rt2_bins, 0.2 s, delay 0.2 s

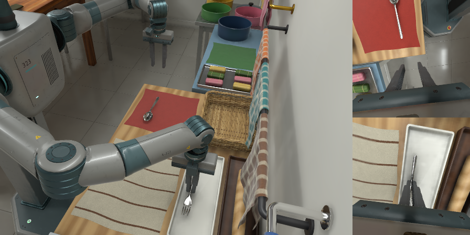R 724 -176 845, 0 -1 -100, 100 0 0, 7. L 440 394 938, 0 -1 -100, -100 1 0, 43. Base. Camera 779 -694 1616, -16 73 -67, 97 24 3

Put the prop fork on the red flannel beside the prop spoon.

0 127 130 145 128 128 128 254 128 128 128 128 128 128 169 128 128 128
